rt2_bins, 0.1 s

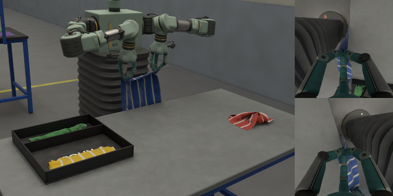R 340 -122 174, -15 0 -99, -72 68 11, 2, tips 0 -8 147, 7 6 146, -9 5 147. L 336 66 194, -15 0 -99, 85 51 -13, 1, tips 0 7 146, 7 -6 146, -7 -5 147. Base. Camera 1700 -983 655, -76 56 -34, 58 81 4

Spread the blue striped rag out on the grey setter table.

0 134 128 125 128 126 127 201 128 128 128 128 128 128 128 128 128 134 128 125 128 125 127 201 128 128 128 128 128 128 128 128 128 128 128 128
